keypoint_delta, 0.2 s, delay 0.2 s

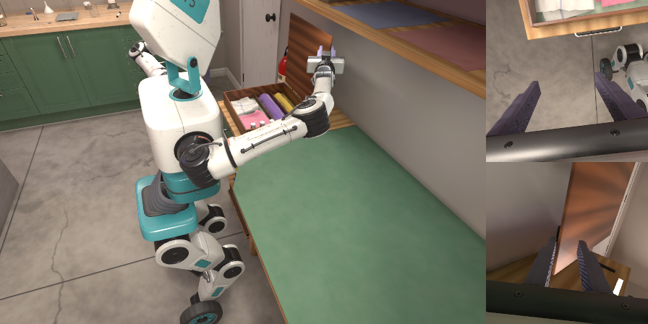R 331 434 1180, 24 -4 97, -97 6 24, 34. L -188 610 1328, 0 100 0, 32 0 -95, 89. Base. Camera 812, -1 66 75, 100 1 0

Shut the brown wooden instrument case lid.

R496500498496500502505500500 L500500500501501496498500504 B500500500
